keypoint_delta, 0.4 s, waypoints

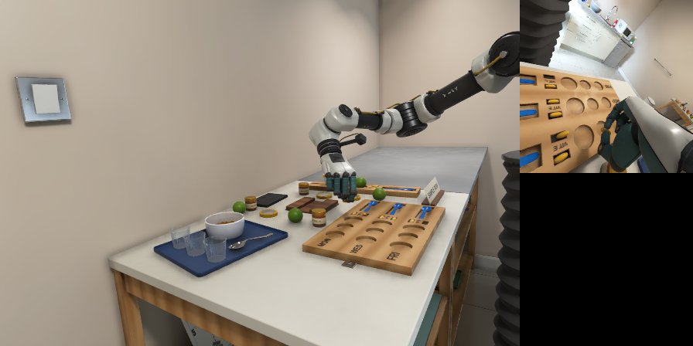R 207 251 816, 0 99 -14, 11 -14 -98, 0, tips 18 35 106, 19 55 108, 7 44 65, -10 43 57, -22 41 52. Base. Camera 316, -1 18 98, 100 7 0

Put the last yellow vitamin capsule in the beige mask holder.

R580501456509500502527500508t501504499i500497498m500500500r500500500l500500500 B500500500
